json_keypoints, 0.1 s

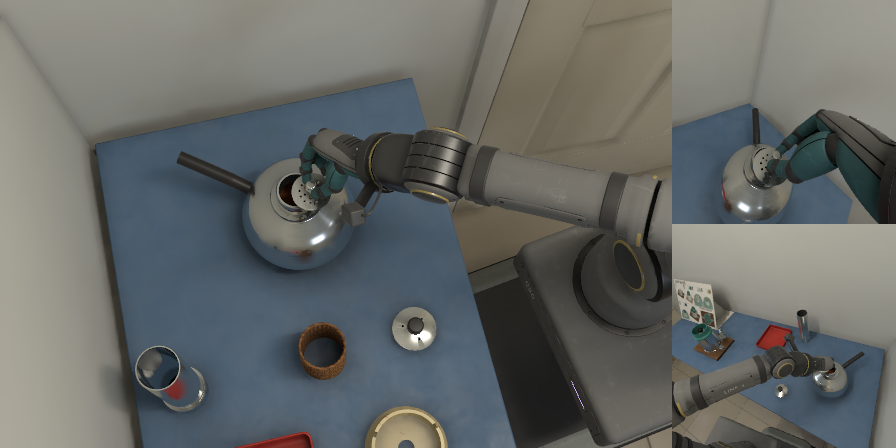R 430 -219 202, 40 8 -91, 20 -98 0, 2, tips 13 29 104, 13 51 105, 6 37 55. Base. Camera 533 148 1225, -10 -29 -95, -93 35 -1
{"arm": {"points": [381.5, -228.9, 311.7, 427.7, -208.2, 202.4, 432.1, -229.5, 202.4], "thumb": [13.1, 29.3, 104.4], "index": [13.1, 50.5, 105.0], "middle": [5.6, 36.9, 54.6]}, "base": [0.0, 0.0, 0.000]}

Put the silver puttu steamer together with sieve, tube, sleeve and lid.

{"arm": {"points": [361.8, -256.1, 308.8, 408.2, -236.8, 199.4, 412.1, -256.4, 199.4], "thumb": [13.7, 36.0, 102.5], "index": [14.0, 44.2, 103.2], "middle": [5.5, 36.9, 54.5]}, "base": [0.0, 0.1, 0.000]}
